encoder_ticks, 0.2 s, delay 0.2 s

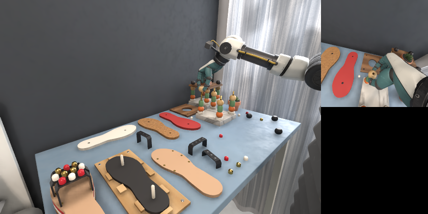R joints 15 22 96 16 -73 40, 530 -354 156, 11 29 -95, 85 -52 -6, 15, tips 15 24 124, 15 63 125, 7 45 62, -10 42 56, -22 41 51. Torso joints 439. Base. Camera 234 409 346, 55 -77 -33, -82 -57 -4
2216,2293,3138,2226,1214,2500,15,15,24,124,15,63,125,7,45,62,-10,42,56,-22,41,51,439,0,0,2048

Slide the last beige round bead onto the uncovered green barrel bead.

2212,2291,3132,2224,1224,2499,1,16,35,122,17,52,123,7,45,62,-11,42,56,-21,41,51,439,0,0,2048
